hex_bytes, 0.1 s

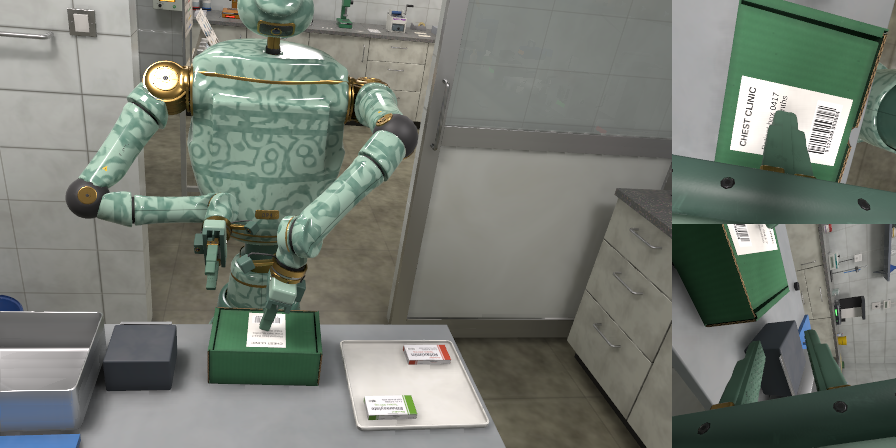R -198 693 1043, 8 31 -95, 1 -95 -31, 40. L -67 716 931, -26 97 -2, -8 0 100, 0. Base. Camera 822, 5 46 89, 99 -10 0

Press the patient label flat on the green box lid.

7A98067F5800800800A2E7F7813836800800800FFF800800800
